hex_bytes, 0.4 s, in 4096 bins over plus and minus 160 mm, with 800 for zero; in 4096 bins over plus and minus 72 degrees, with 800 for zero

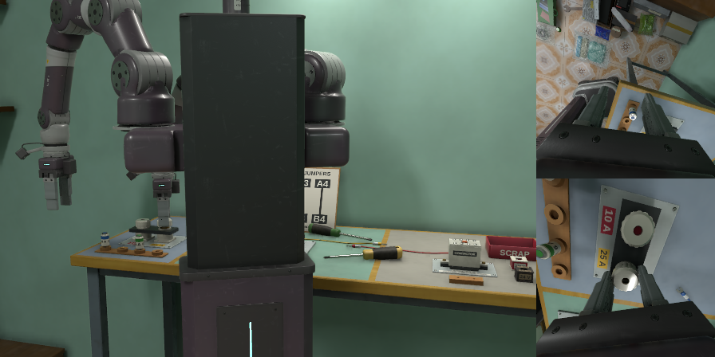R -297 351 1530, 0 100 -1, -11 1 99, 41. L -549 277 1416, 0 100 0, 16 0 99, 55. Base. Camera 416, 0 15 99, 100 1 0

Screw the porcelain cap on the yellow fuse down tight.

8028007FC802808AC1AC48008008008008008006AC800800800
